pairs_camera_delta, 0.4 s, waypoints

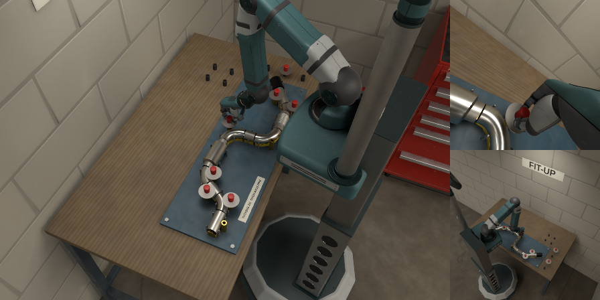R 17 -121 1604, 0 60 80, -75 -53 39, 7, tips 15 31 124, 15 62 125, 7 45 63. Base. Camera 2162, 0 -60 -80

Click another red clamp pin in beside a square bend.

position x=+1 y=+4 z=+5 rotation rx=+0.0 ry=-0.1 rz=+0.0 grip=-7 thumb thumb_x=+1 thumb_y=+15 thumb_z=-5 index index_x=+2 index_y=-14 index_z=-5 middle middle_x=+0 middle_y=+0 middle_z=+0 | base forward=+0 left=+0 turn_left=+0.0
